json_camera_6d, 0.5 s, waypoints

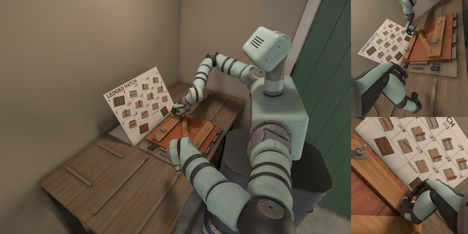R 12 -3 1102, -1 79 62, -85 -33 40, 5, tips 14 27 91, 15 51 91, 6 38 53. L -7 185 738, -1 80 60, 38 56 -74, 27, tips 13 -12 91, 13 -67 91, 6 -37 62. Base. Camera 713, 1 -80 -60
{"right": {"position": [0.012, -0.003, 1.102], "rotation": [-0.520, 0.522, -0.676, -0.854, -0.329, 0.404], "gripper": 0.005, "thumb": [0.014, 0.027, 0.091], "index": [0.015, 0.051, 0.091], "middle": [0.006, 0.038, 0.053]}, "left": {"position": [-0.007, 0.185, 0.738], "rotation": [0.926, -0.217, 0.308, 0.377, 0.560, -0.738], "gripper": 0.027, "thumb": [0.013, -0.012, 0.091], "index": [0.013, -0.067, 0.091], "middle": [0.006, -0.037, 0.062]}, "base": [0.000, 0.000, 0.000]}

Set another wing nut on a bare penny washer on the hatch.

{"right": {"position": [0.012, -0.002, 1.103], "rotation": [-0.523, 0.523, -0.673, -0.852, -0.329, 0.407], "gripper": 0.011, "thumb": [0.014, 0.023, 0.091], "index": [0.015, 0.054, 0.091], "middle": [0.006, 0.038, 0.053]}, "left": {"position": [-0.007, 0.184, 0.738], "rotation": [0.926, -0.216, 0.309, 0.377, 0.559, -0.739], "gripper": 0.027, "thumb": [0.014, -0.012, 0.091], "index": [0.013, -0.067, 0.091], "middle": [0.006, -0.037, 0.063]}, "base": [0.000, 0.000, 0.000]}
